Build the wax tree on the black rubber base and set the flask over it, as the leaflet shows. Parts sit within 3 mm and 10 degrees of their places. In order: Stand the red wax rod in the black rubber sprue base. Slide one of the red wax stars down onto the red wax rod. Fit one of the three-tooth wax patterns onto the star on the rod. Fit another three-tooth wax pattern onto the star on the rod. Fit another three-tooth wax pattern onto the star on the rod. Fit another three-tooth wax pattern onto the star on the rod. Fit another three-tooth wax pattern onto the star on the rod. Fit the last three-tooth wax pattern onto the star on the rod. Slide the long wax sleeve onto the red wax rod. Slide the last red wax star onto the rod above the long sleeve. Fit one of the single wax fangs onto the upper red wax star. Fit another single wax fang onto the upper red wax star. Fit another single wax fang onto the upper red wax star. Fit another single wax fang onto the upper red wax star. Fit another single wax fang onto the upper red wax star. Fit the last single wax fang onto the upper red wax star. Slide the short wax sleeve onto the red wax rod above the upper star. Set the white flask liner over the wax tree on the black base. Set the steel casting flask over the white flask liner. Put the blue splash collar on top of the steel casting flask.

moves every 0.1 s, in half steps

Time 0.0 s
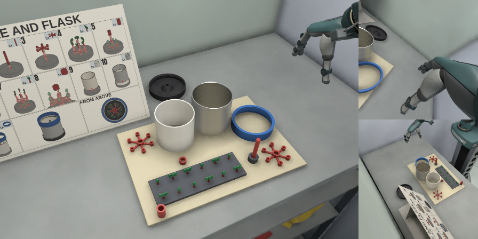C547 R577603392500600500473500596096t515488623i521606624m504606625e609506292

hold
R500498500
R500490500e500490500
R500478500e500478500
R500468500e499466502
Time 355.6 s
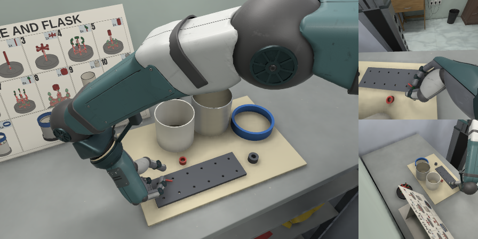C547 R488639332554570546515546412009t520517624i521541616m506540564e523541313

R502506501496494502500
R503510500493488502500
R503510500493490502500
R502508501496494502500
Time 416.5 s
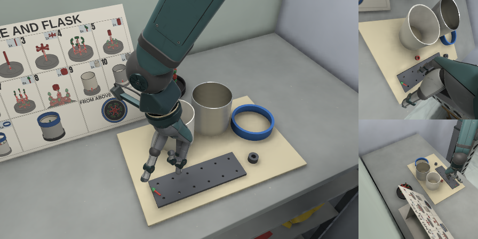C547 R490629332474583450569552551061t516495625i518599626m506542572e534498320

Rm500501503
Rm500501502
hold
hold
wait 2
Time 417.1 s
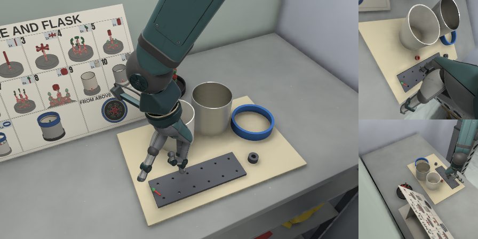C547 R490629332474583450569552551070t516488623i516602625m506543574e534498320

R497498497499508494500t499511502i499494501
R494498495499516486500t499516500i499488500
R488510493499524476500t500516498
R485522490499532466500t500512492
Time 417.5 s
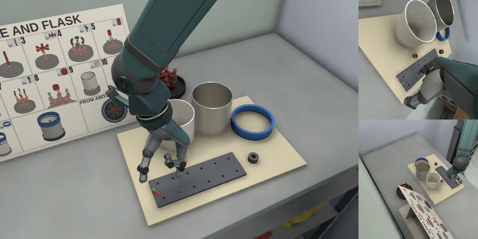C547 R488630331479586453581542540047t515504623i515590626m506543574e531502319

R480532486504540457500t500512485i500493488
R479534485510540454500t500510485i501489482
R480530486511536458500t501512490i501490484
R485524490512528463500t502512496i502491492
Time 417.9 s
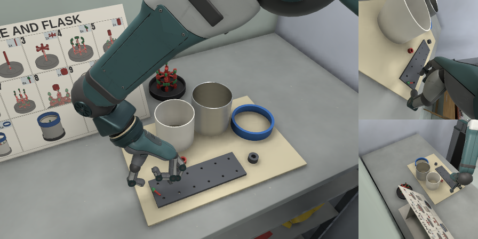C547 R485636328495593462598512517027t516518607i516578608m506543574e525523317

R489522494509520474500t502511498i502489498
R494522498507512482500t501510499i501488500
R497516500t500498499i500499499
Rt500503498i501496497m500500497
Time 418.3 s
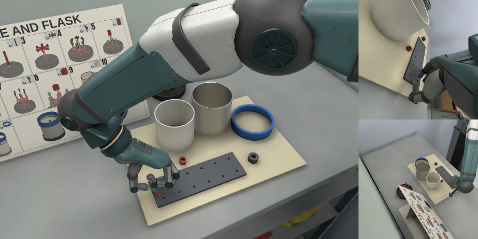C547 R484640328503594466600500510015t517526606i517569607m506543574e523539316

R500500503500500500500t500501500i500497500m500501500
Rt500501501i500496501m500500501
Rt500502501i500498502
Rt501505498i501495498m500500499
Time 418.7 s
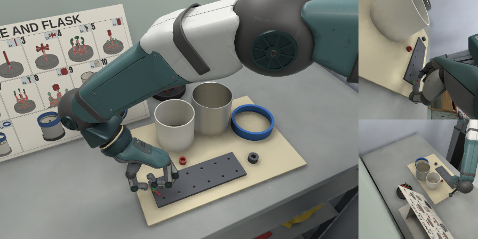C547 R484640328503594466600500510011t517529606i518565608m506543574e523539316

Rt500501500i500499500m499500500
Rt501504498i501494498m500500498
Rt500499501i500502501m500500501
Rt500499501
Ri499503501
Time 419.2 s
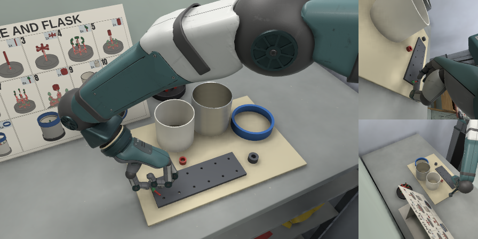C547 R484640328503594466600500510007t518531606i518563607m506543574e523539316

R501500498
R504504498
R506508499
R504508501
